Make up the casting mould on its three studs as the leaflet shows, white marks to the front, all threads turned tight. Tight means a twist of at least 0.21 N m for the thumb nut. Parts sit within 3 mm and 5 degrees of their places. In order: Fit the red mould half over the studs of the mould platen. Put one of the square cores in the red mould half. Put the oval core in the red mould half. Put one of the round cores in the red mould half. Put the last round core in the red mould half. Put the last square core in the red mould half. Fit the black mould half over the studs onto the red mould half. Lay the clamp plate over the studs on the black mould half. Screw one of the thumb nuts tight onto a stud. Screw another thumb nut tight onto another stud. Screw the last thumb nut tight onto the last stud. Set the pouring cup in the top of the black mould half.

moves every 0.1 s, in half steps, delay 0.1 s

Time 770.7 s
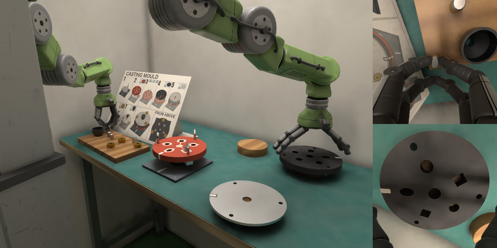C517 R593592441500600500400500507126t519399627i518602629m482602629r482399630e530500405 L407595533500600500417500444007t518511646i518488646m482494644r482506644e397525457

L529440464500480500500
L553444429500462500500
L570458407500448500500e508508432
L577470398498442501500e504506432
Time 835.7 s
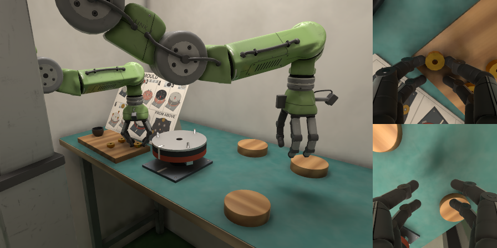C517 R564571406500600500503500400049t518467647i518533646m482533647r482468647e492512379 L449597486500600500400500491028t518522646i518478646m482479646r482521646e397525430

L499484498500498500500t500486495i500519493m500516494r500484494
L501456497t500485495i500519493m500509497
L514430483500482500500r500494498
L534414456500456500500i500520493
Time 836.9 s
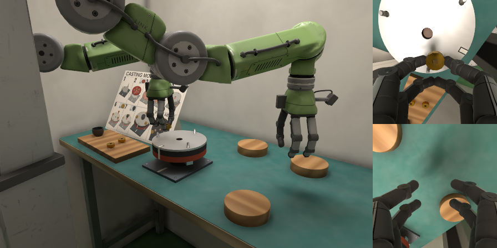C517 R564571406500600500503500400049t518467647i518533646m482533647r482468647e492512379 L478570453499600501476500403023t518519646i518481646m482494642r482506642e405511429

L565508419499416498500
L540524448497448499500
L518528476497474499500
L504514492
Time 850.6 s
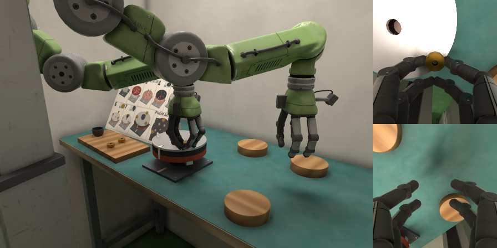C517 R564571406500600500503500400049t518467647i518533646m482533647r482468647e492513379 L495579433500600500587500450022t518519646i518481646m482494642r482505642e418524427

L498496501500496500500t500494498i500509497m500505498r500495498
L498496501500488500500t500501500i500499500m500499500r500501500
L501498497500470500500t500501500i500499500m500499500r500501500
L505498496500448500500t500501500i500498500m500499500r500501500
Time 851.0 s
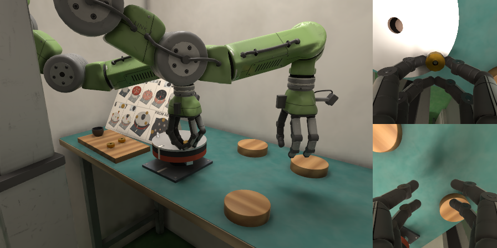C517 R564571406500600500503500400049t518467647i518533646m482533647r482468647e492513379 L495579433500600500590500456026t518521647i518480647m482493643r482506643e418524427

L510498497500416500500t500501500i500498500m500498500r500502500
L513498500500392500500t500505500i500495500m500492501r500508501
L513498502500384500500t500507499i500494499m500486502r500515502
L513500507500380500500t500504500i500497500m500486503r500515503
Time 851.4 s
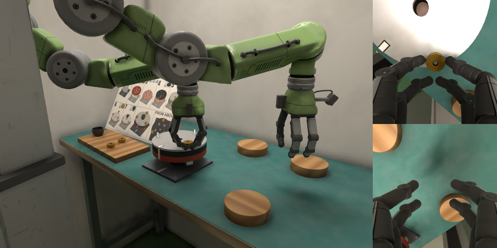C517 R564571406500600500503500400049t518467647i518533646m482533647r482468647e492513379 L498579433500600500598500521033t518525647i518476647m482488643r482511644e421522427

L511500509500380500500t501500500m500490502r500511502
L510498512500380500500m500494501
L504498513502380499500t500499500m500497501r500503501
L500498515502380499500m500498501
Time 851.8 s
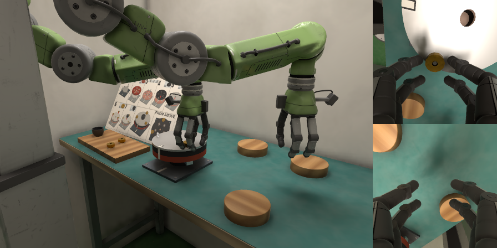C517 R564571406500600500503500400049t518467647i518533646m482533647r482468647e492513379 L501579435500600500544500590037t519526647i518474647m482476646r482524646e424518428

L497500516500382500500
L495498516500380500500r500501500
L492498515500380500500
L489498512499382498500
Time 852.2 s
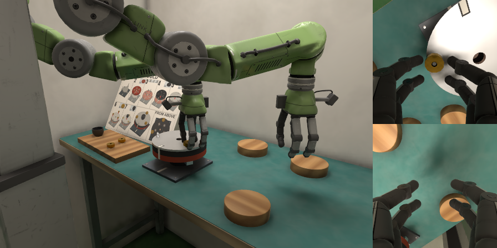C517 R564571406500600500503500400049t518467647i518533646m482533647r482468647e492513379 L500579439500600500458500591037t518526647i518474647m482474647r482526647e424515429

L485500511500382500500
L482498508500380500500
L480498504502380499500
L481500500500380500500
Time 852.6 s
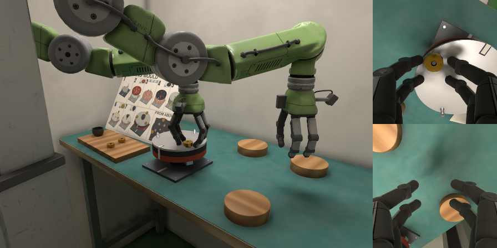C517 R564571406500600500503500400049t518467647i518533646m482533647r482468647e492513379 L497579441500600500403500524037t518526647i518474647m482474647r482526647e422512430

L482500495500382500500
L483498493500380500500
L484498490500380500500
L486498488500380500500
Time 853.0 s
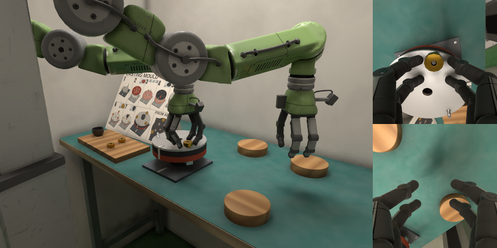C517 R564571406500600500503500400049t518467647i518533646m482533647r482468647e492513379 L494579440500600500421500439037t518526647i518474647m482474647r482526647e418509429

L489500485500380500500
L493500483500380500500
L497498482500380500500
L501498483500382500500
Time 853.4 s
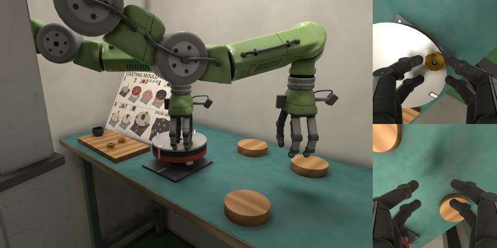C517 R564571406500600500503500400049t518467647i518533646m482533647r482468647e492513379 L493579437500600500498500400037t518526647i518474647m482474647r482526647e417506428

L505500484500380500500
L506498486500388500500
L504498492500430500500
hold
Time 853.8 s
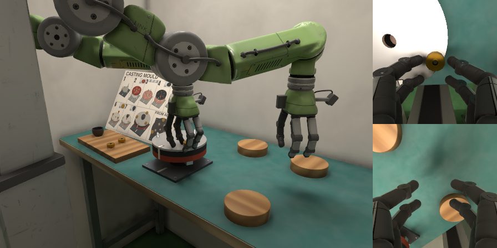C517 R564571406500600500503500400049t518467647i518533646m482533647r482468647e492513379 L494579434500600500572500431037t518526647i518474647m482474647r482526647e418502427

hold
hold
L496498499502504499500t500495500i500506500m500505500r500495500
Re500498500 L496498499502510499500t500489500i500511500m500511500r500489500e496510499
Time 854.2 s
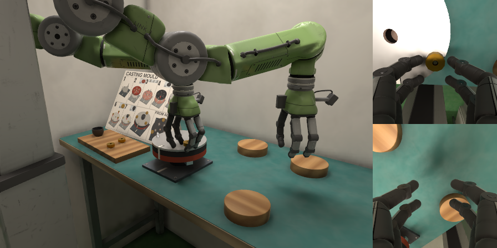C517 R564571406500600500503500400049t518467647i518533646m482533647r482468647e492513379 L494579434500600500575500434036t518526647i518474647m482474647r482526647e419501427

L496498501500526500500t500496499i500506498m500506498r500494498
L493500504500548500500t500488495i500518493m500518493r500482493
L490500509500578500500t500479490i500531484m500528485r500472485
L492498513500606500500t500474487i500538479m500532482r500468482
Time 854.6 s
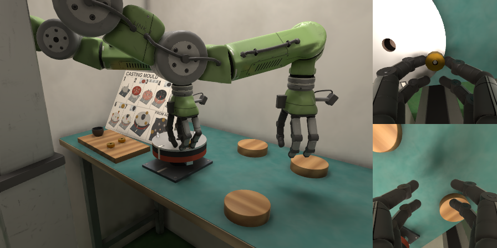C517 R564571406500600500503500400049t518467647i518533646m482533647r482468647e492512379 L493579434500600500554500416023t518520646i518480646m482489643r482511643e418503427

L494498514500618500500t500475488i500537480m500521488r500479488
L497498516500620500500t500474487i500538479m500522488r500478488
L500496515500620500500t500474488
L504496513500620500500
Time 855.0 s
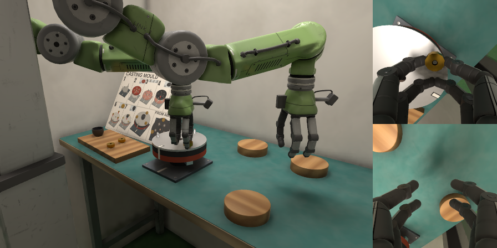C517 R564571406500600500503500400049t518467647i518533646m482533647r482468647e492512379 L493579438500600500471500404022t518518645i518481646m482495640r482505640e417506428

L508496512500620500500
L511498509499620498500
L512498505499620498500
L513496502500620500500
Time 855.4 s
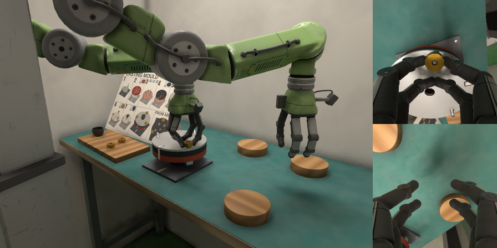C517 R564571406500600500503500400049t518467647i518533646m482533647r482468647e492512379 L495579441500600500407500462022t518518645i518480646m482495641r482505641e418509429

L514496498500620500500
L513498494500622500500
L512496490500622500500
L508496487500620500500
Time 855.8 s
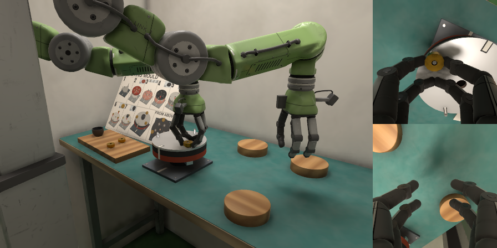C517 R564571406500600500503500400049t518467647i518533646m482533647r482468647e492512379 L499579441500600500413500549022t518518645i518480646m482495641r482505641e422511429

L505498484500620500500
L503498482500620500500
L498496482500620500500
L494496481501622502500
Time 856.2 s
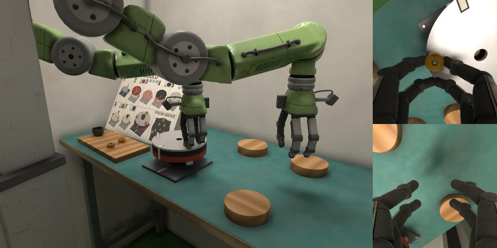C517 R564571406500600500503500400049t518467647i518533646m482533647r482468647e492512379 L501579438501600500484500599022t518518645i518480646m482495641r482505641e424513429

L492498482501620502500
L488498483500620500500
L483496486500620500500
L482496489500620500500
